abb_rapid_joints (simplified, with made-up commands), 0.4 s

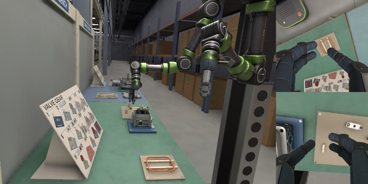R joints 8 14 73 38 -95 69, 559 -219 130, 12 -1 -99, 20 -98 3, 26, tips 0 -22 146, 12 21 147, -12 21 147. L joints 22 -13 136 -23 -90 -149, 359 381 320, 0 0 -100, 50 87 0, 20, tips 0 19 145, 12 -18 146, -12 -18 147. Torso joints 838. Base. Camera 697 1004 437, -14 -97 -19, -99 13 6
T_ROB_R: MoveAbsJ [8.1,14.3,73.4,37.9,-95.2,69.0], v10, fine, tool0;
T_ROB_R: g_MoveTo 26.3;
T_ROB_R: Set_thumb [0.0,-22.1,145.8];
T_ROB_R: Set_index [11.5,21.1,146.8];
T_ROB_R: Set_middle [-11.5,21.3,146.7];
T_ROB_L: MoveAbsJ [22.1,-12.8,136.3,-23.4,-89.7,-149.1], v10, fine, tool0;
T_ROB_L: g_MoveTo 20.1;
T_ROB_L: Set_thumb [0.0,19.1,145.4];
T_ROB_L: Set_index [11.5,-17.9,146.3];
T_ROB_L: Set_middle [-11.5,-18.2,146.7];
Set_torso [838.2];
Set_base [0.0,0.0,0.0];

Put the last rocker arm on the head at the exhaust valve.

T_ROB_R: MoveAbsJ [13.0,13.5,70.9,38.6,-71.8,103.3], v150, fine, tool0;
T_ROB_R: g_MoveTo 25.9;
T_ROB_R: Set_thumb [0.0,-22.2,145.8];
T_ROB_R: Set_index [11.5,21.2,146.7];
T_ROB_R: Set_middle [-11.5,21.1,146.6];
T_ROB_L: MoveAbsJ [22.1,-12.9,136.4,-23.3,-89.7,-149.2], v10, fine, tool0;
T_ROB_L: g_MoveTo 19.9;
T_ROB_L: Set_thumb [0.0,18.8,145.6];
T_ROB_L: Set_index [11.5,-17.5,146.4];
T_ROB_L: Set_middle [-11.5,-18.1,146.7];
Set_base [0.1,0.0,0.0];
